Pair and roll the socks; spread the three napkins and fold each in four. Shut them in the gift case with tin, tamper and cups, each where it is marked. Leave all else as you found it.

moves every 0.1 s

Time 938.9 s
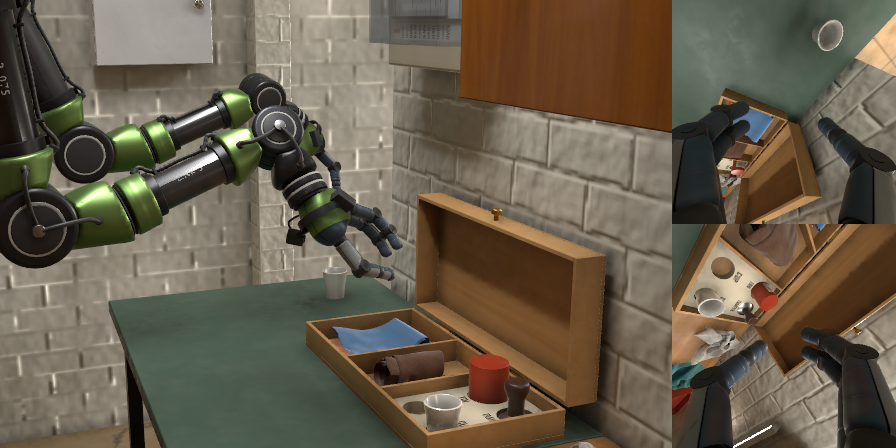C513 R520584555575562525512450586036t500473645i512526647m488526646e405562518 L494586673528596495566485574076t500547645i512454647m488454647e390556630

hold
hold
hold
R500497494506505501500 L499497504500498499500
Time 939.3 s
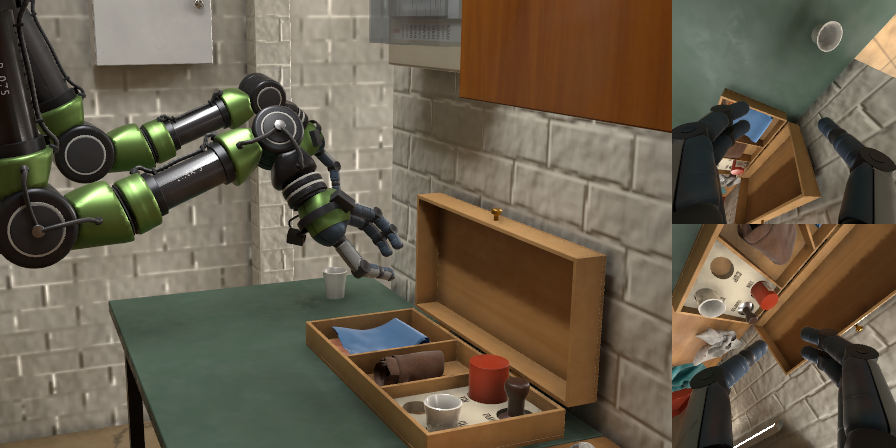C513 R520584554575561525513449585036t500473645i512526647m488526646e405562518 L494586674528596495566485574076t500547645i512454647m488454647e390556631

R502495489512510502500 L499496509499497499500
R503493485516513502500 L499495513498497500500
R503493483518514502500 L499495514498497500500
R503493483518515502500 L498495514498497500500
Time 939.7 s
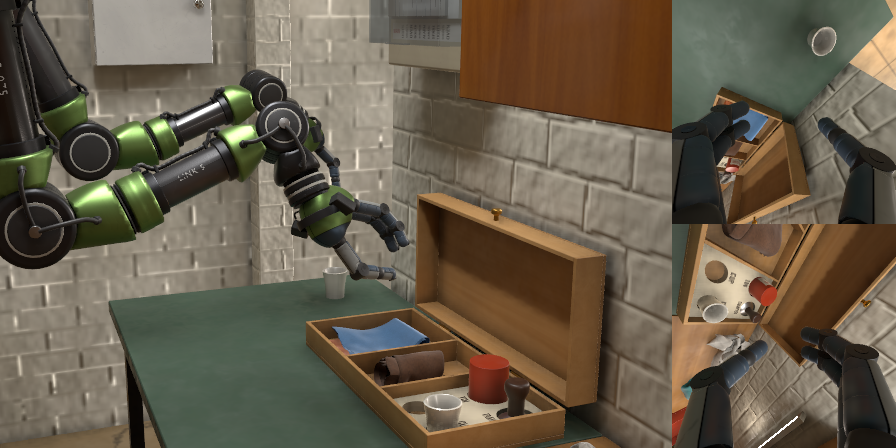C513 R521582549577559525526435571036t500473645i512526647m488526646e405562517 L494584678528596494563486577076t500547645i512454647m488454647e391555632

R503493482519515503500 L498496513498496500500
R503492482519515503500 L499495512498496500500
R503493482519515504500 L499495512498497500500
R504493482518515504500 L500495511498497500500
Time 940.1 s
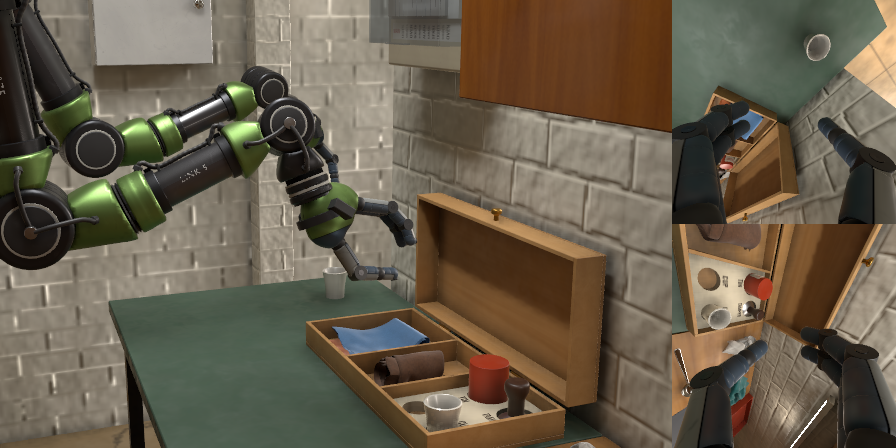C513 R522580543579556523540423549036t500473645i512526647m488526646e406562517 L494583682529596493560488580076t500547645i512454647m488454647e393554634

R504492482518515505500 L499496511498497500500
R503492481518515505500 L499496511498497500500
R503491480518515505500 L499495512498497500500
R502491480517516505500 L500495511499497500500
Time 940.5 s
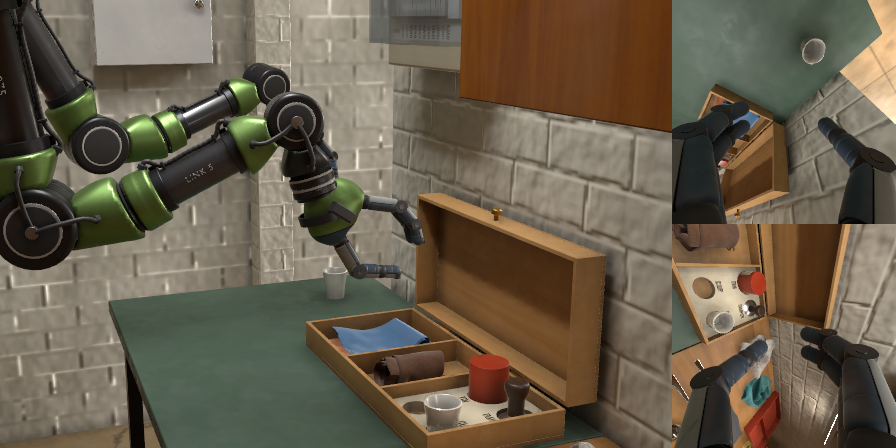C513 R524577537580556521551418524036t500473645i512526647m488526646e408562516 L494582686529595491557491582076t500547645i512454647m488454647e394553637

R502491480517516505500 L500495511499497500500
R503491480517516505500 L500496511499497500500
R503491480517516504500 L500496511498497500500
R503491479516517504500 L500496511498497501500
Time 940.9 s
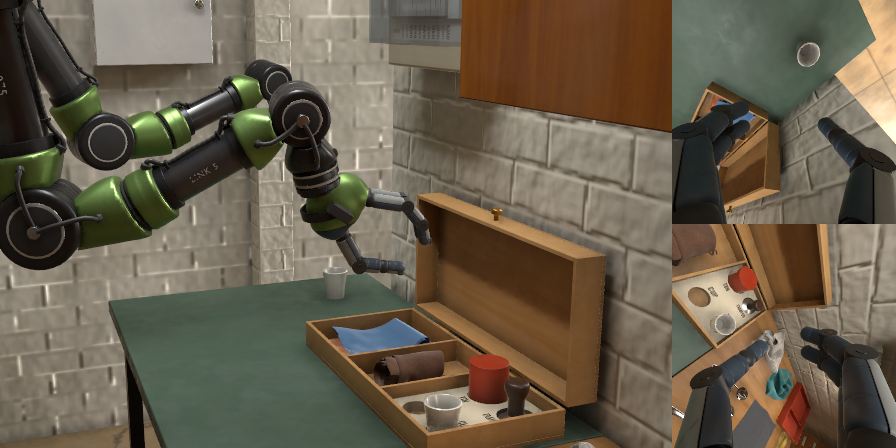C513 R525574530581557517558418497036t500473645i512526647m488526646e410561515 L495581690529595490554492584076t500547645i512454647m488454647e396552639

R502492479516517504500 L500496510499497501500
R502491479516517504500 L500496510499497500500
R502491480517517504500 L500496510499497500500
R502491480517516504500 L500496510498497500500
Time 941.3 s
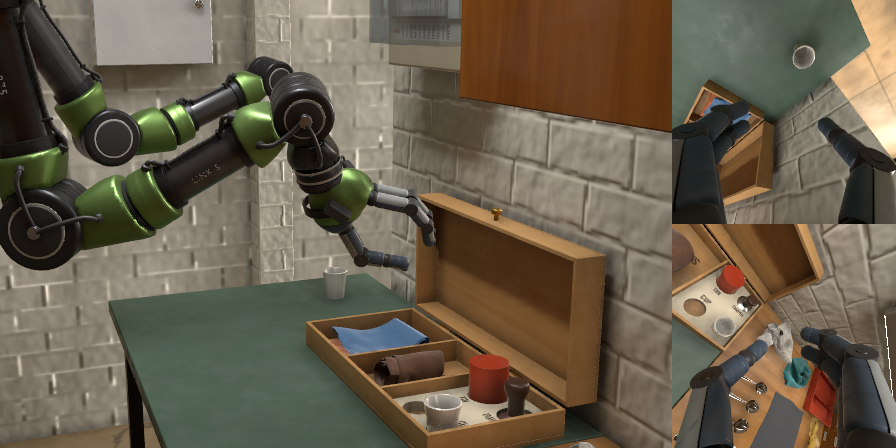C513 R526572523581558511558425470036t500473645i512526647m488526646e412561514 L495579694529595490551494586076t500547645i512454647m488454647e398550641

R502491481517516504500 L500496510498497500500
R502492481517516504500 L501496510499497500500
R502492482518516504500 L501496510499497500500
R502492482518516504500 L501496510499497500500
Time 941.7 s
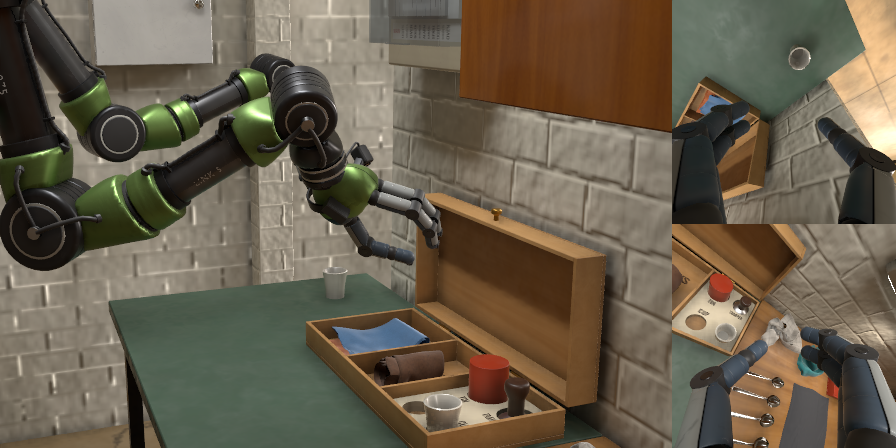C513 R527569517580560508554436445036t500473645i512526647m488526646e414561512 L496578697529595489548495588076t500547645i512454647m488454647e400549643

R502492483518515505500 L501496510
R502493483518515505500 L502497510499498501500
R502493484517515505500 L502497510499497501500
R502493484517516506500 L502497510498497501500
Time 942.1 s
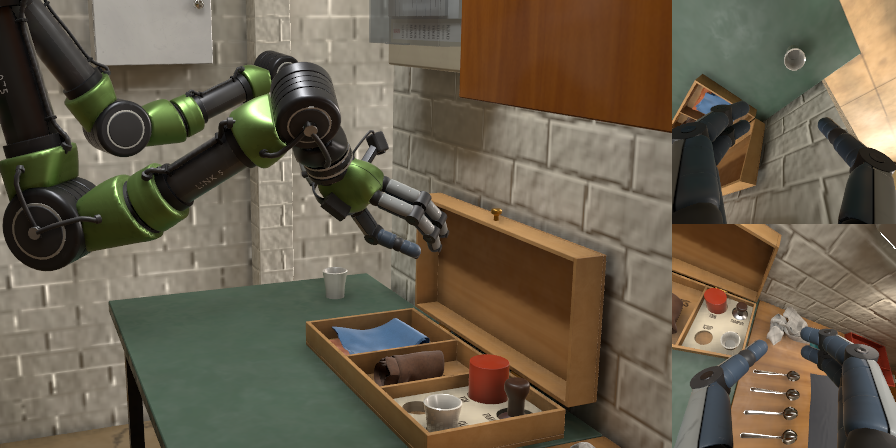C513 R528567511577563507545453424036t500473645i512526647m488526646e416560510 L497578700528595489545497589076t500547645i512454647m488454647e402547645

R502493485517516506500 L501497510498497500500
R502493485516516506500 L502496510499497500500
R501493485516516506500 L502497509499497500500
R501494487514515506500 L502498507
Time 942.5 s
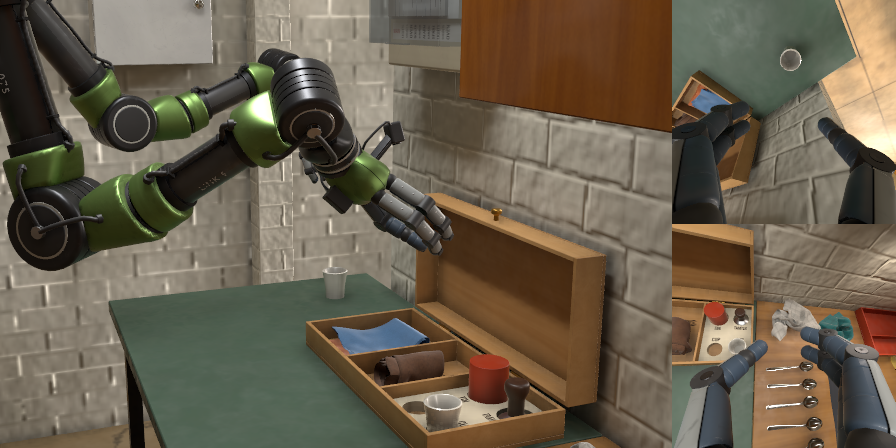C513 R529565506573568505532472410036t500473645i512526647m488526646e418560508 L498577704528595488542499591076t500547645i512454647m488454647e404545648

R501495489512513505500 L502498506499498500500
R501496492509510504500 L502498505
R500496494507508503500 L501498504
hold
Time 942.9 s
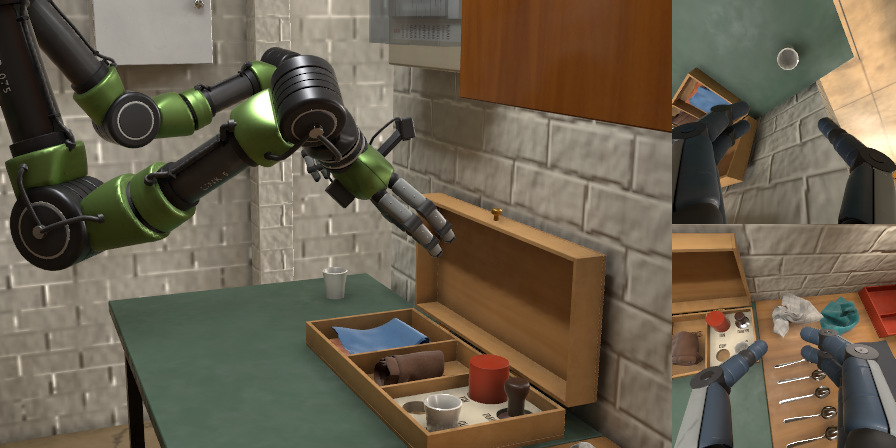C513 R529564504571571504522483404036t500473645i512526647m488526646e419559507 L498577706528595488541500591076t500547645i512454647m488454647e405544649

R499498498 L499499501
hold
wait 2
R499501500 L499501500
R499505500e501506500 L499505500e502504501
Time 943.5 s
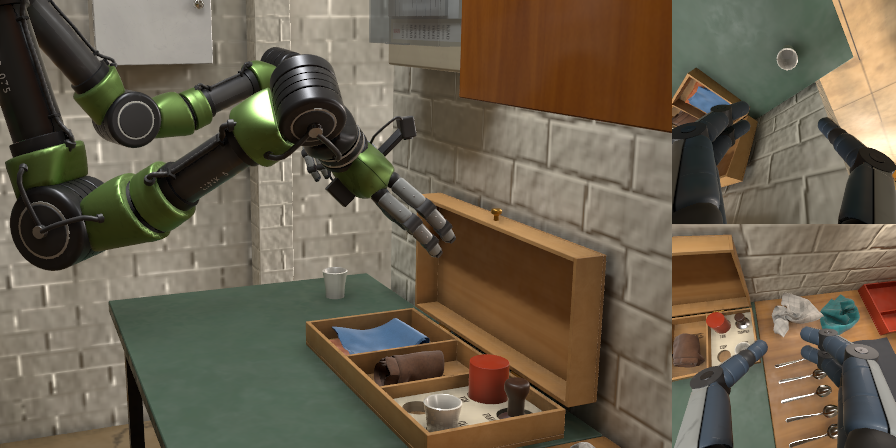C513 R529564503570571504521484404036t500473645i512526647m488526646e420559507 L499577706528595488541500591076t500547645i512454647m488454647e405543649

R499512500e501513500 L499512500e502511501
R499520500e501520500 L499520500e502519501
R499526500e500524500 L499526500e501523500
R499531500e498526501 L499531499e501525500
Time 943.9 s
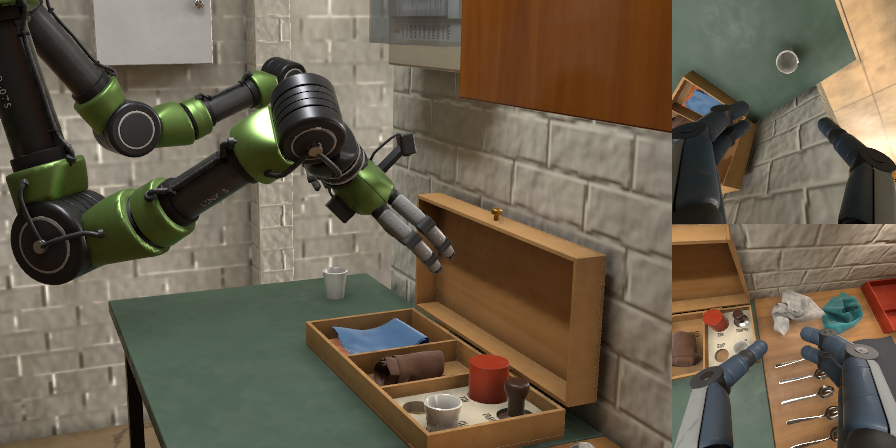C513 R529570503570571504521484404036t500473645i512526647m488526646e419565507 L499583706528595488541500591076t500547645i512454647m488454647e405549649

R498530500e499526501 L499530499e501525500
R498526500e500526500 L499526499e502525500
R499524500e502526500 L499524500e502525501
R499524500e502526500 L498524500e502525501
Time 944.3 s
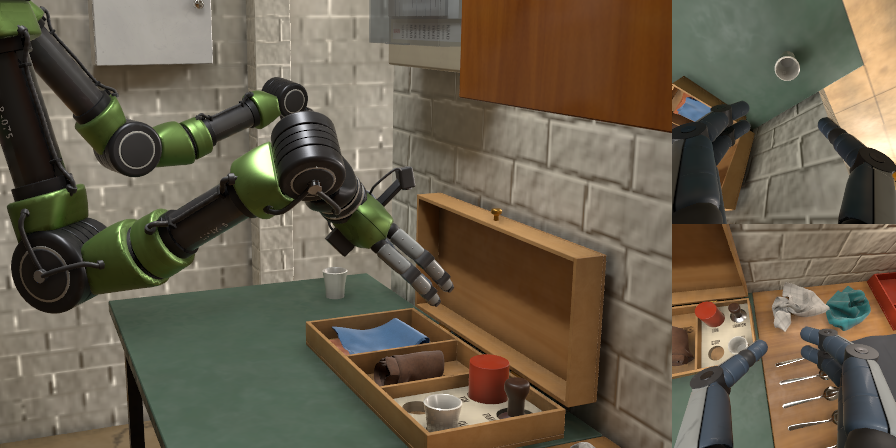C513 R529580504570571504521484404036t500473645i512526647m488526646e419574507 L499593706528595488541500591076t500547645i512454647m488454647e405558649

R499525500e501526500 L499525500e502525501
R499526499e501526500 L499526500e502525501
R499526499e501526500 L499526500e502525501
R499525499e501526500 L499525499e502525501
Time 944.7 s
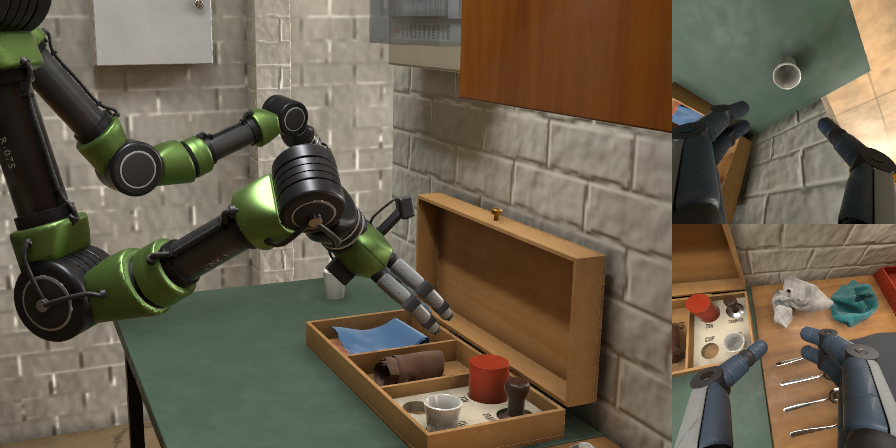C513 R529589503570571504521484404036t500473645i512526647m488526646e419583507 L499602706528595488541500591076t500547645i512454647m488454647e405567649

R499525500e501526500 L499525499e502525501
R499524500e501526500 L499524499e502525501
R499525500e501526500 L498525500e502525501
R499525500e501526500 L499524500e502525501
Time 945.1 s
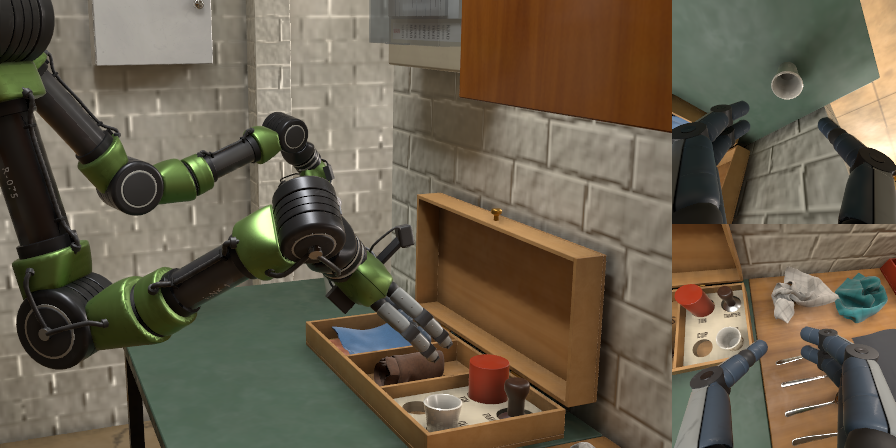C513 R529597503571571504521484404036t500473645i512526647m488526646e419592507 L499610706528595488541500591076t500547645i512454647m488454647e405575649

R499522500e503526500 L499521500e502525501
R499515500e504522499 L499515500e503521501
R499507500 L499508500
hold
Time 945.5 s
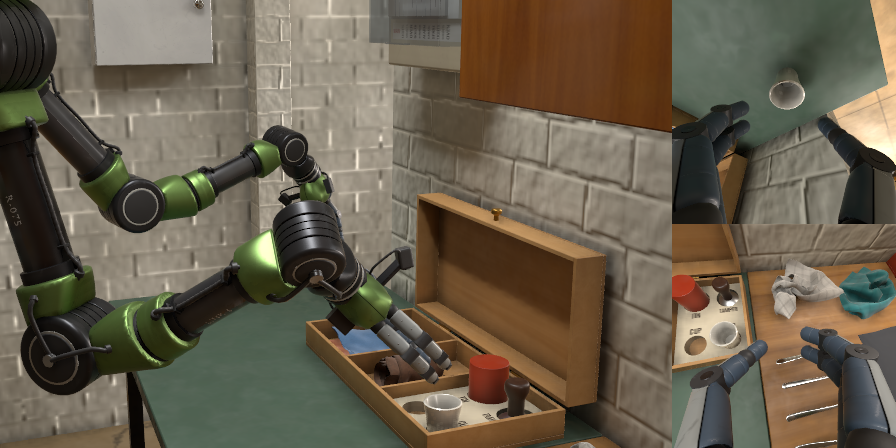C513 R529603504570571504521484404036t500473645i512526647m488526646e420599507 L499616706528595488541500591076t500547645i512454647m488454647e406583649

hold
hold
L500506499500499501500
L502513499
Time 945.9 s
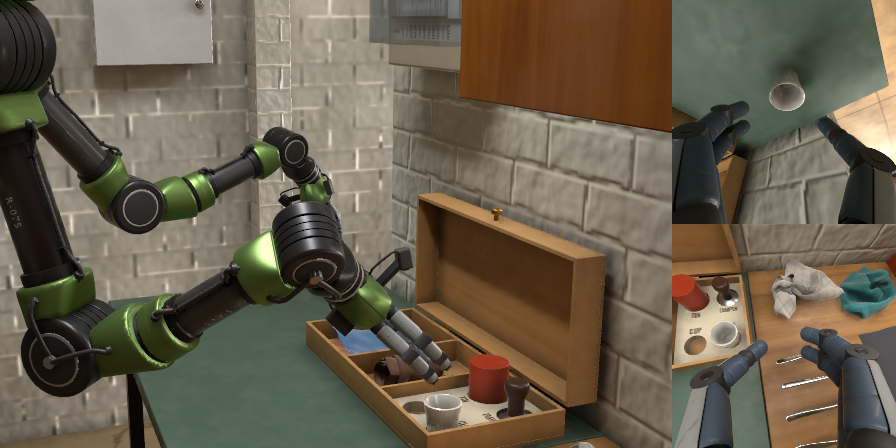C513 R529603504571571504521484404036t500473645i512526647m488526646e420599507 L499618706528595488540500591076t500547645i512454647m488454647e406583649

L503521499
L503526500499500500500
L502529500
L501528500
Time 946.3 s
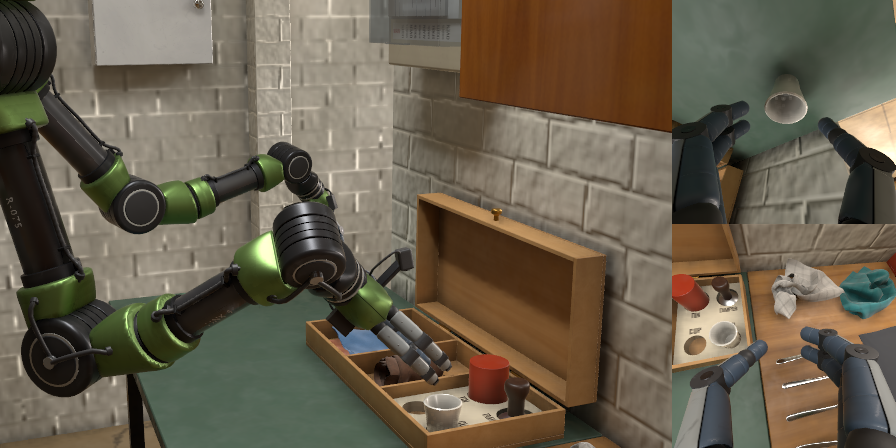C513 R529604504570571504521484404036t500473645i512526647m488526646e420599507 L500626706527595487540501591076t500547645i512454647m488454647e406583649

L500524499
L500519499
L500512499
hold
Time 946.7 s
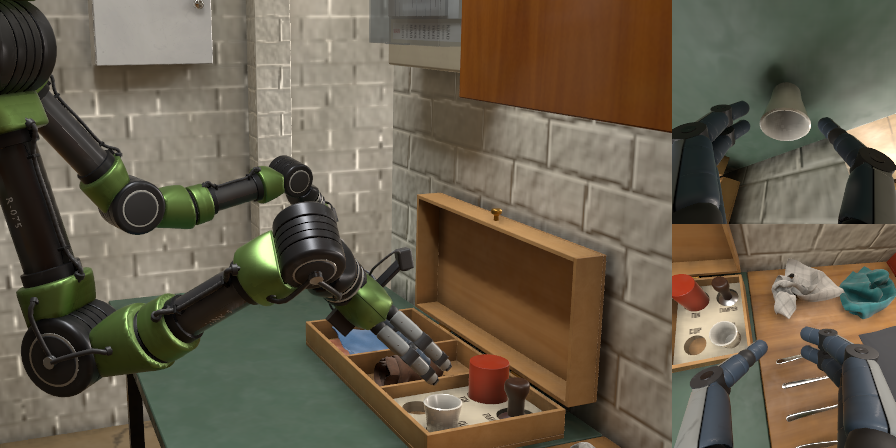C513 R529604504570571504521484404036t500473645i512526647m488526646e420599507 L500633706528595487540501591076t500547645i512454647m488454647e406583649

hold
hold
hold
Lt500492500i500508500m500508500
Lt500488500i500512500m500512500
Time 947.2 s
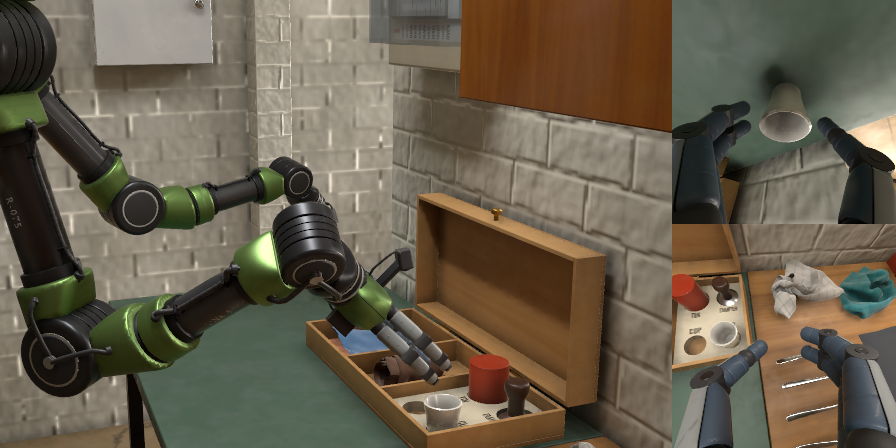C513 R529604504570571504521484404036t500473645i512526647m488526646e420599507 L500633706528595487540501591069t500544646i512457647m488458647e406583649

Lt500488500i500512500m500512500
Lt500488500i500512500m500512500
Lt500498500i500501500m500501500
Lt500495499i500504499m500504499
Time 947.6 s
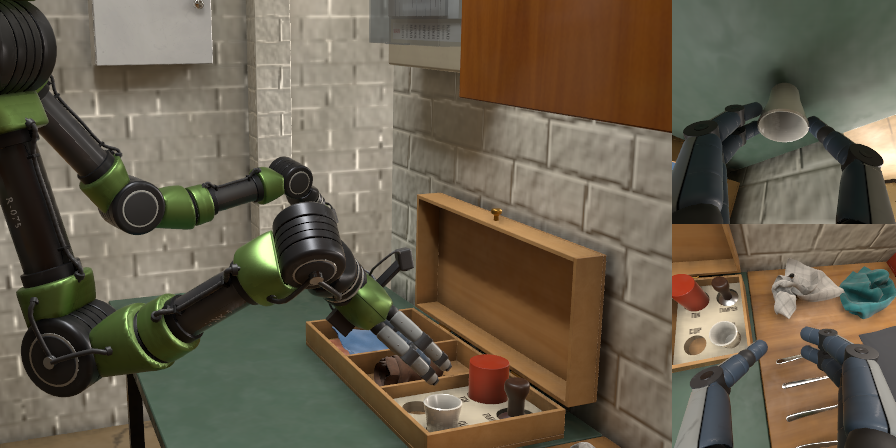C513 R529604504570571504521484404036t500473645i512526647m488526646e420599507 L500633706528595487540501591048t500533646i512468647m488468647e406583649

Lt500489497i500508498m500508498
Lt500485497i500512498m500512498
Lt500487497
Li500511498m500511498
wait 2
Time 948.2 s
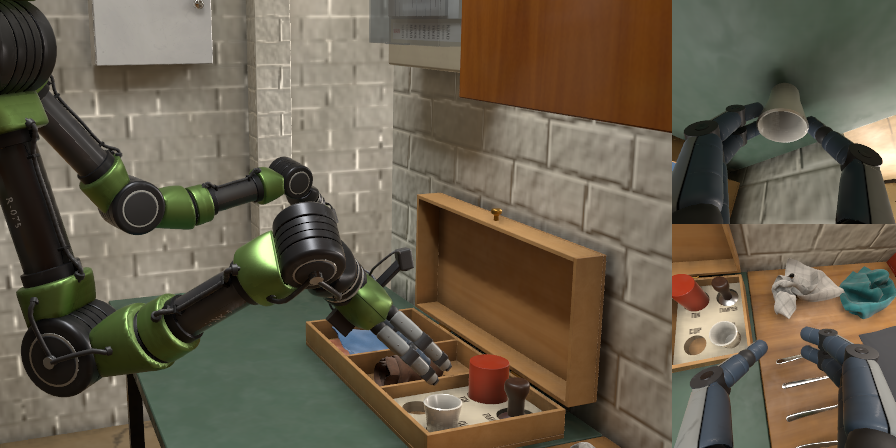C513 R529604504570571504521484404036t500473645i512526647m488526646e420599507 L500633706528595487540501591043t500530645i512470646m488470646e406583649

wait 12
L499493500
L499486500
L499475499
L499468496500501500500
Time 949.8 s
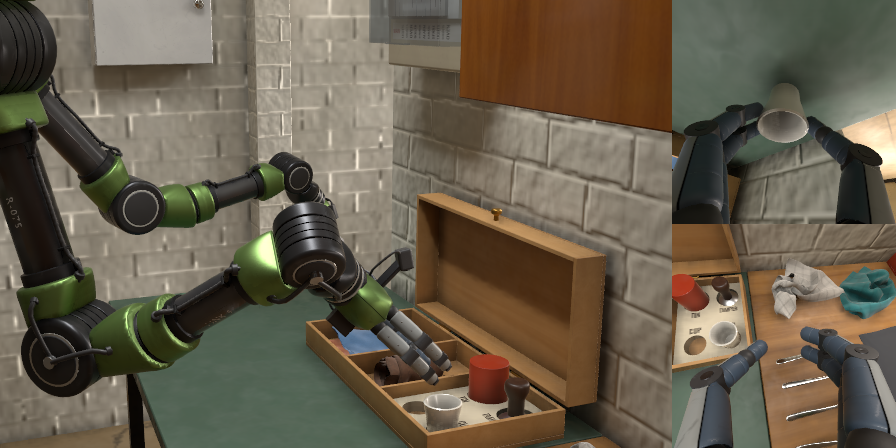C513 R529604504570571504521484404036t500473645i512526647m488526646e420599507 L500629706528595487540501592043t500530645i512470646m488470646e406583649

L499462487500503500500
L499461477500505500500
L499467464500507500500
L500475455500507500500
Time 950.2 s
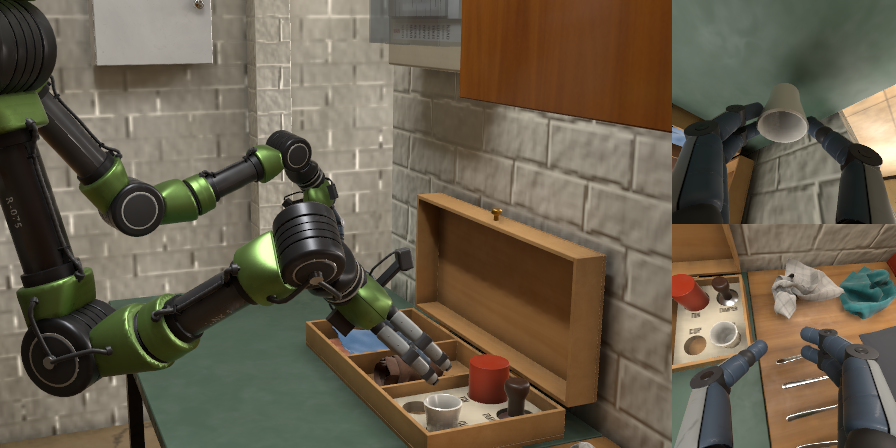C513 R529604504570571504521484404036t500473645i512526647m488526646e420599507 L500617699527595486544500590043t500530645i512470646m488470646e406584647

L501482448500508500500
L501485446500508500500
L502489445499508500500
L503491445499507500500
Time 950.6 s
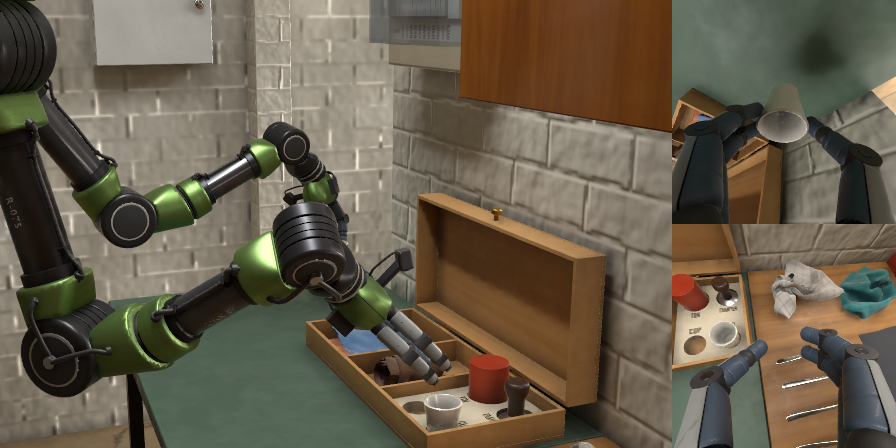C513 R529604503570571504521484404036t500473645i512526647m488526646e420599507 L501612681526595484552500585043t500530645i512470646m488470646e404588639

L504493445499507500500
L505493445500508500500
L506495445500508500500
L507495445500508500500
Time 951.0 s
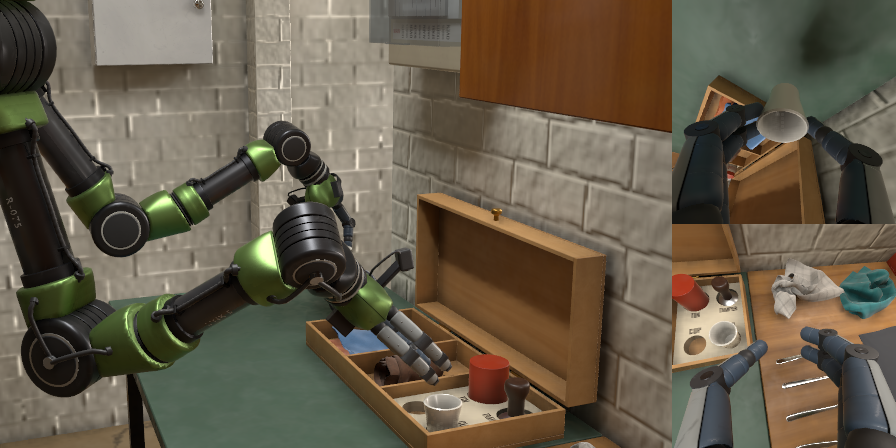C513 R529604503570571504521484404036t500473645i512526647m488526646e420599507 L503610663524595482560500580043t500530645i512470646m488470646e403590633

L508496445499508500500
L509496445499508500500
L509497446500508500500
L509497446500508500500
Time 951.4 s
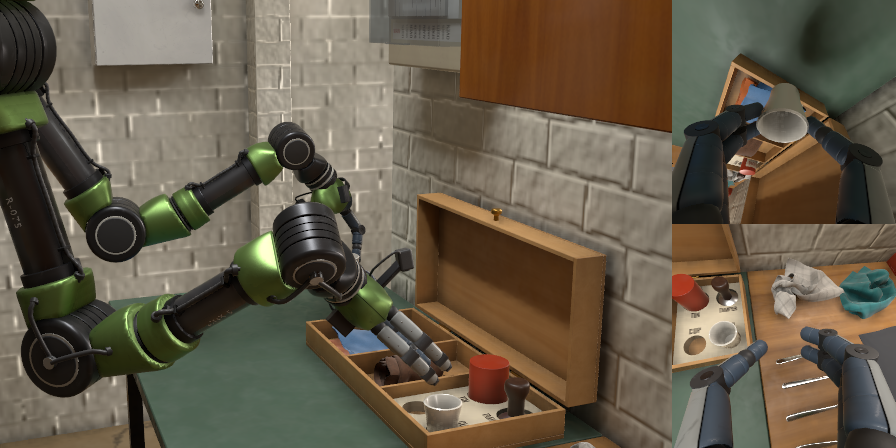C513 R529604503570571504521484404036t500473645i512526647m488526646e420599507 L506609644522595480567500574043t500530645i512470646m488470646e404590626

L509497446500508500500
L510497445499508500500
L510497445499508500500
L511497446499507500500
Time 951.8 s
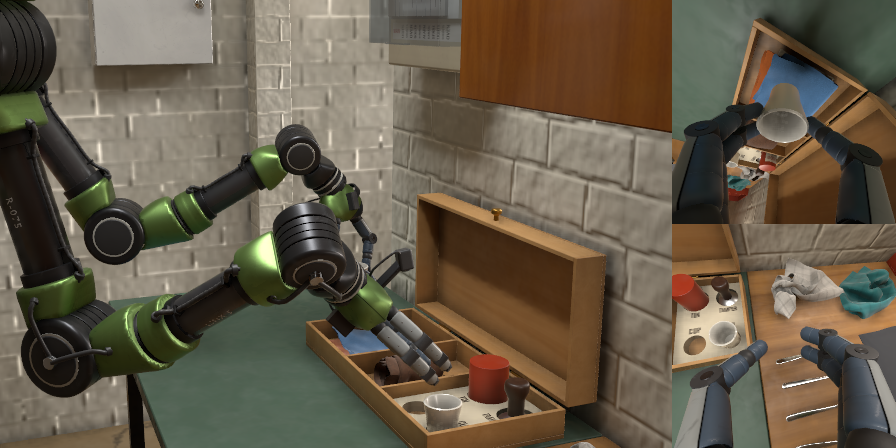C513 R529604503570571504521484404036t500473645i512526647m488526646e420599507 L510608625520595478573501568043t500530645i512470646m488470646e406589620

L511497446500507500500
L511498447500507500500
L512498446499508499500
L513498447499508499500
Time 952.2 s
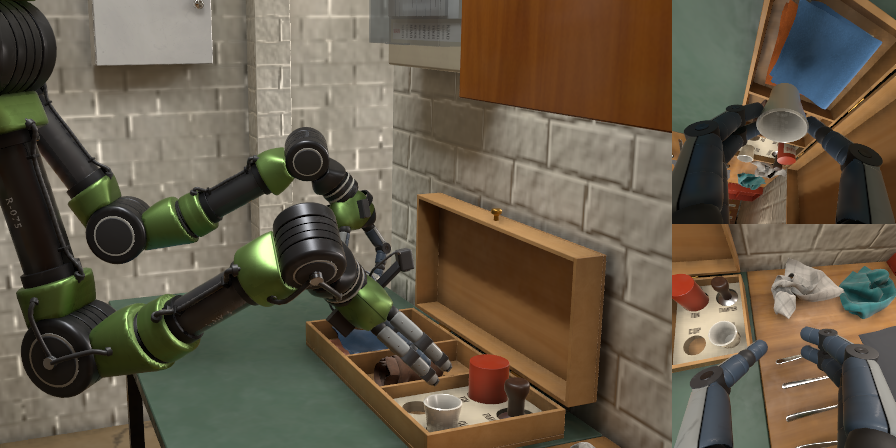C513 R529604503570571504521484404036t500473645i512526647m488526646e420599507 L514608607518595476579501562043t500530645i512470646m488470646e410587614

L513498447500508500500
L514498447500508500500
L515499447500507500500
L516501447499507499500
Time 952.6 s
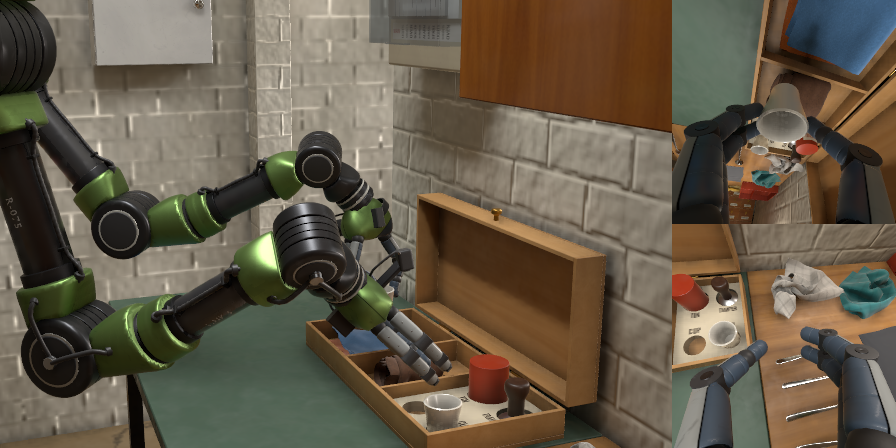C513 R529604503570571504521484404036t500473645i512526647m488526646e420599507 L519608588516595474584501554043t500530645i512470646m488470646e415583607

L516503448499507499500
L515504448499507499500
L516506448500507500500
L516508449500507500500
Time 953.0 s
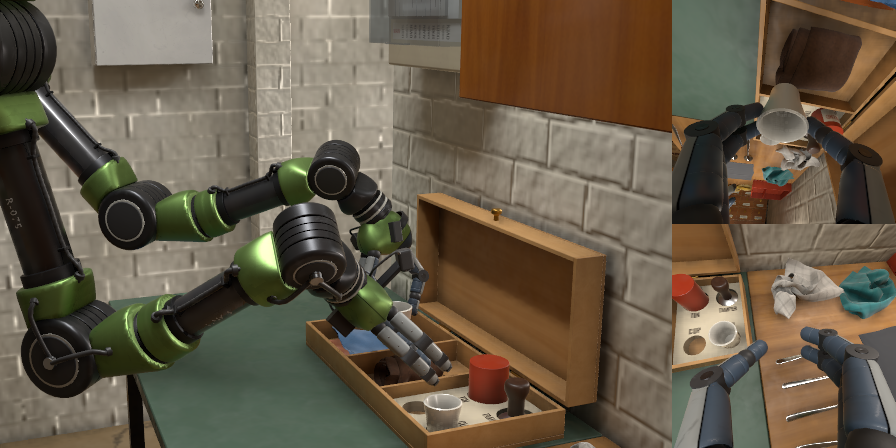C513 R529604503570571504521484404036t500473645i512526647m488526646e420599507 L525610570514595473588501547043t500530645i512470646m488470646e421577600

L516514451500508500500
L514519455500508499500
L510525466499507499500
L506528478499505499500
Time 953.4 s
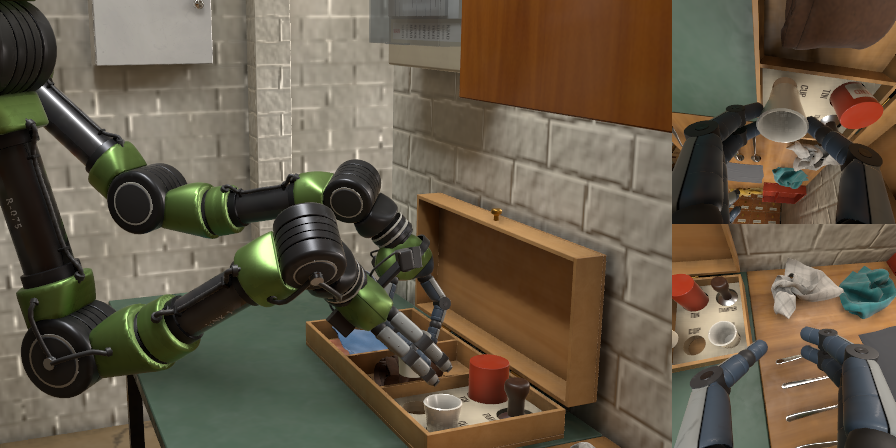C513 R530604503570571504521484404036t500473645i512526647m488526646e420599507 L530616555511595472592501539043t500530645i512470646m488470646e426568593

L503527490
L501522496
L499513499
hold
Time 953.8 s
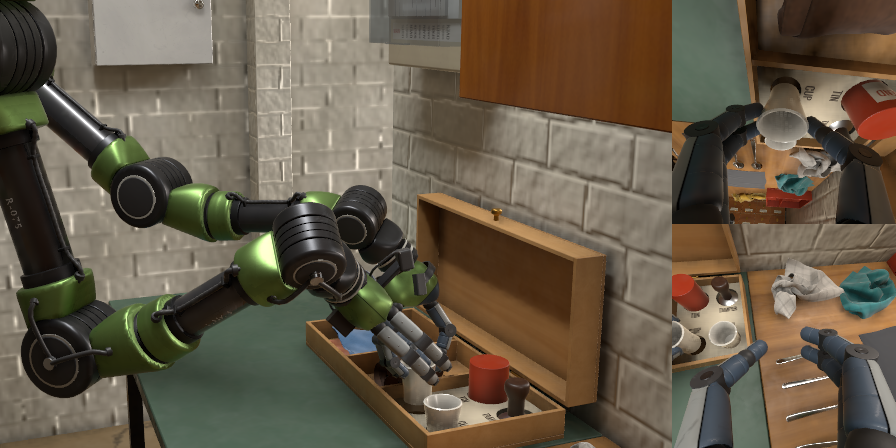C513 R529604503570571504521484404036t500473645i512526647m488526646e420599507 L532624552510595471593501536043t500530645i512470646m488470646e428566592

hold
hold
L499499501
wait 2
L499500501
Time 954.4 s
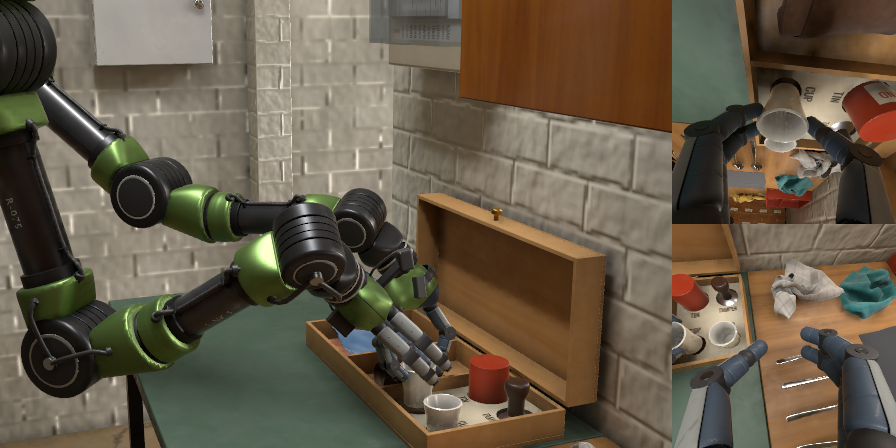C513 R529604503570571504521484404036t500473645i512526647m488526646e420599507 L532625552511595471593501536043t500530645i512470646m488470646e428566592

L499502501
L499504501
L499505501
L499506501
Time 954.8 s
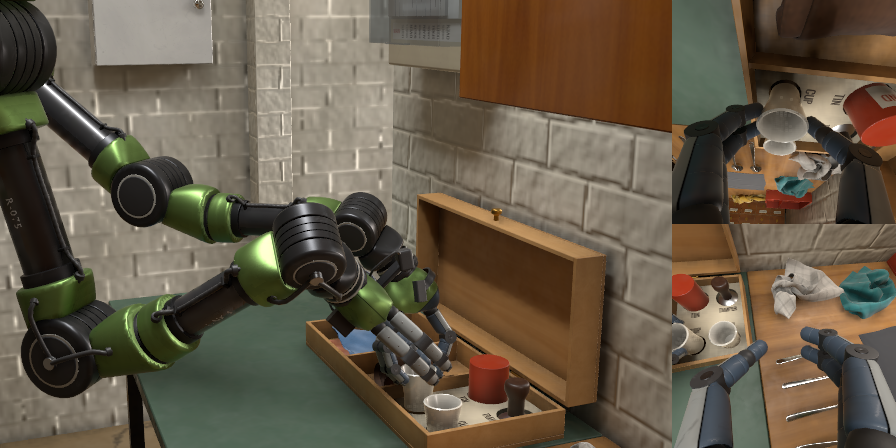C513 R529604503570571504521484404036t500473645i512526647m488526646e420599507 L532627552510595471593501537043t500530645i512470646m488470646e428566591

L499506500
L499506500
L498506501
L498506501
